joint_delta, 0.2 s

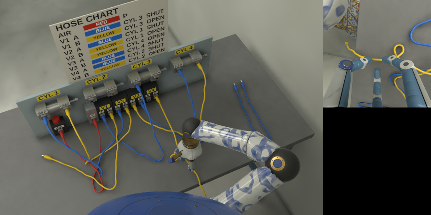R joints -82 -53 -84 136 -58 68 50, 332 -125 71, 0 0 -100, 96 -28 0, 28, tips 0 -22 146, 19 11 146, -19 11 147. Torso joints 507. Base. Camera -221 230 1387, 52 -23 -82, -42 -91 -1

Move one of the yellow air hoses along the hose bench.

R490497477505483485507511t500495500i505503500m496503500
